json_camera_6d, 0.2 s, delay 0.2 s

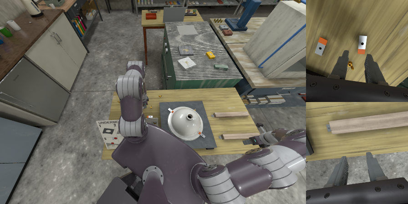R 691 292 738, 0 50 87, 99 -10 5, 42. L -84 31 976, 1 49 87, -37 -81 46, 38. Base. Head 34 60. Camera 941, 0 -50 -87
{"right": {"position": [0.691, 0.292, 0.738], "rotation": [-0.112, -0.863, 0.492, 0.994, -0.097, 0.055], "gripper": 0.042}, "left": {"position": [-0.084, 0.031, 0.976], "rotation": [-0.929, 0.323, -0.178, -0.369, -0.806, 0.462], "gripper": 0.038}, "base": [0.000, 0.000, 0.000], "head": [0.600, 1.052]}

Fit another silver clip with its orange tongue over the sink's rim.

{"right": {"position": [0.691, 0.291, 0.738], "rotation": [-0.112, -0.863, 0.493, 0.994, -0.098, 0.054], "gripper": 0.042}, "left": {"position": [-0.108, 0.029, 0.980], "rotation": [-0.884, 0.406, -0.231, -0.467, -0.770, 0.435], "gripper": 0.038}, "base": [0.000, 0.000, 0.000], "head": [0.598, 1.052]}
